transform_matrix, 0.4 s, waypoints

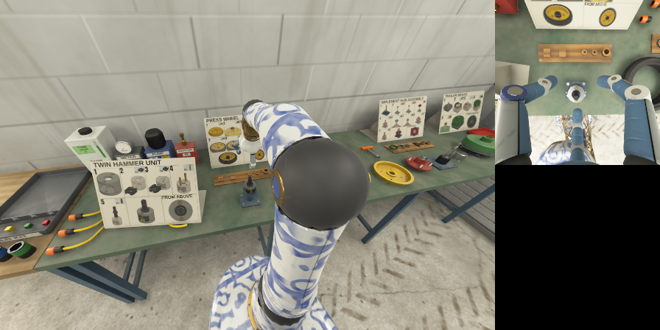R 497 -137 1132, 40 -13 -91, -66 -73 -19, 70, tips 0 -43 147, 37 21 147, -37 21 147. Base. Camera 15 113 1557, 67 -34 -66, -45 -89 0
matrix: 0.635 -0.661 0.399 0.497 -0.675 -0.726 -0.129 -0.137 0.375 -0.187 -0.908 1.132; gripper: 0.070; thumb: 0.000 -0.043 0.147; index: 0.037 0.021 0.147; middle: -0.037 0.021 0.147
base: 0.000 0.000 0.000

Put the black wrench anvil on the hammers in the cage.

done
